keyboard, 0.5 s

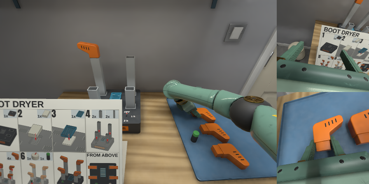R 304 464 493, 71 70 3, 5 -1 -100, 43. L -464 205 163, 8 53 84, 100 0 -9, 106. Base. Head -10 34. Camera 493, 0 56 83, 100 0 0

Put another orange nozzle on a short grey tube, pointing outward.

R> a37 r88 s28 k6 q8 j15 x10 L> d15 r15 w6 z2
